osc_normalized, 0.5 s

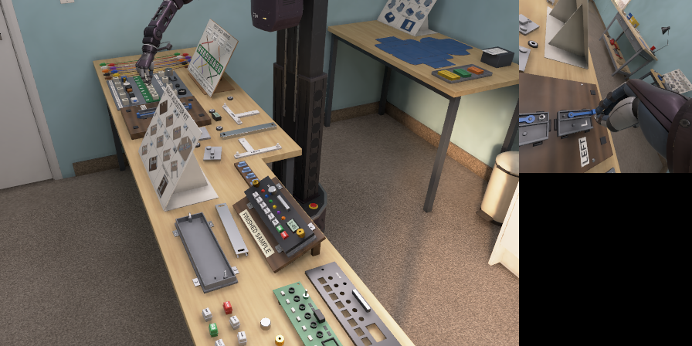R 523 -276 940, 4 2 -100, 83 56 4, 1, tips 13 32 104, 21 43 105, 6 48 106, -8 34 48, -17 32 45. Base. Camera 1303 1505 1707, -51 -66 -55, -79 62 0

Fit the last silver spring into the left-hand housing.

[0.007, 0.142, -0.534, 0.012, -0.020, 0.261, 1.00, 0.000, 0.000, 0.000, 0.000, 0.000, 0.000, 0.000, 0.000, 0.000, 0.000, 0.000, 0.000, 0.000, 0.000, 0.000, 0.000, 0.000, 0.000]
